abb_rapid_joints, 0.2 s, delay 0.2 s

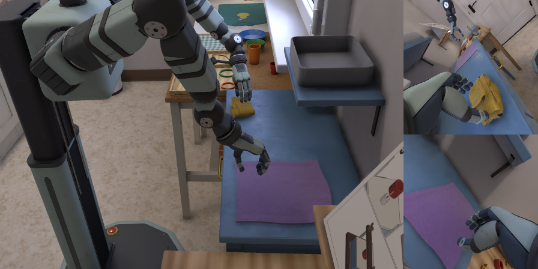R joints 126 23 17 122 18 32 -16, 480 -201 895, 1 -1 -100, 100 5 1, 30, tips 12 18 104, 18 61 105, 3 61 106, -11 61 102. L joints 100 49 20 77 -20 -43 -105, 483 291 830, 4 -19 -98, -23 95 -19, 60, tips 12 -3 104, 18 -75 105, 3 -76 105, -11 -76 102. Torso joints 766. Base. Camera 408 -991 1537, -5 83 -56, 100 2 -6
T_ROB_R: MoveAbsJ [125.7,22.7,17.0,121.8,17.5,31.7,-16.1], vmax, fine, tool0;
T_ROB_R: g_MoveTo 30.0;
T_ROB_R: Set_thumb [12.3,18.2,104.5];
T_ROB_R: Set_index [17.8,60.6,105.5];
T_ROB_R: Set_middle [2.9,60.9,105.7];
T_ROB_R: Set_ring [-10.7,60.9,102.0];
T_ROB_L: MoveAbsJ [99.6,48.5,20.3,76.8,-20.0,-43.1,-105.2], vmax, fine, tool0;
T_ROB_L: g_MoveTo 59.5;
T_ROB_L: Set_thumb [12.4,-3.4,104.4];
T_ROB_L: Set_index [17.8,-75.5,105.3];
T_ROB_L: Set_middle [3.4,-75.7,105.3];
T_ROB_L: Set_ring [-10.6,-76.0,102.3];
Set_torso [765.7];
Set_base [0.0,0.0,0.0];

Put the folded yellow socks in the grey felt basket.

T_ROB_R: g_MoveTo 30.2;
T_ROB_R: Set_thumb [12.4,18.0,104.5];
T_ROB_R: Set_middle [2.9,60.9,105.8];
T_ROB_R: Set_ring [-10.6,60.3,101.7];
T_ROB_L: MoveAbsJ [95.6,49.6,21.8,77.0,-21.3,-37.8,-103.8], vmax, fine, tool0;
T_ROB_L: g_MoveTo 59.8;
T_ROB_L: Set_thumb [12.5,-3.4,104.3];
T_ROB_L: Set_index [17.8,-75.3,105.4];
T_ROB_L: Set_middle [3.5,-75.5,105.3];
T_ROB_L: Set_ring [-10.6,-75.9,102.2];
Set_base [0.0,-0.1,0.0];
